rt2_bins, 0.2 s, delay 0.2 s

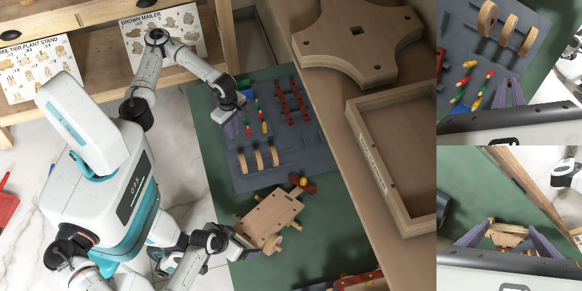R 425 31 86, 22 47 -86, -91 42 0, 110. L 277 425 75, 0 1 -100, -43 -90 -1, 12. Base. Camera 735 -601 1587, -27 52 -81, 95 30 -12

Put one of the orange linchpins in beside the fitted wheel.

0 128 128 128 128 128 128 56 149 110 140 125 130 128 255 128 128 128
